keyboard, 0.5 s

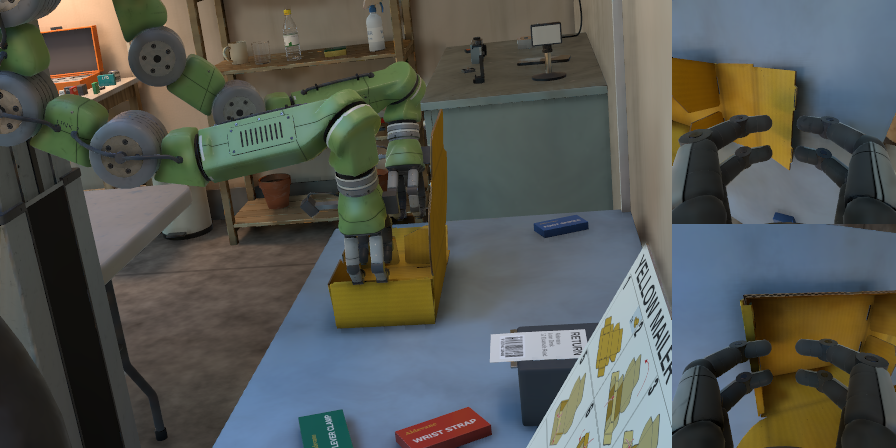R -11 518 1361, 5 97 23, 17 -24 96, 23, tips 18 -20 131, 18 19 130, -18 20 131, -18 -20 131. L 61 553 1692, -7 92 -39, 16 39 90, 24, tips 19 20 131, 18 -20 130, -18 -20 130, -18 20 130. Base. Camera 594, -4 30 95, 99 13 0

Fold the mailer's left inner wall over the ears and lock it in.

R> z7 thumb 0 0 -1 ring 0 1 -1 L> d1 f34 s8 x1
